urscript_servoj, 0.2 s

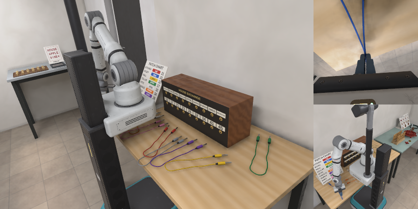R joints -86 46 124 58 12 -126, 50 428 52, -17 6 -98, -41 -91 1, 3. Torso joints 612. Base. Camera -394 -961 682, 49 76 -43, 80 -59 -11
servoj([-1.5021, 0.8097, 2.1656, 1.0040, 0.2094, -2.2026])
rq_move(249)
set_torso([0.612])
set_base([0.000, 0.000, 0.0000])

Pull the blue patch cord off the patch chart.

servoj([-1.5185, 0.8756, 2.1396, 1.1983, 0.1814, -2.3939])
rq_move(255)
set_base([0.000, 0.000, 0.0001])
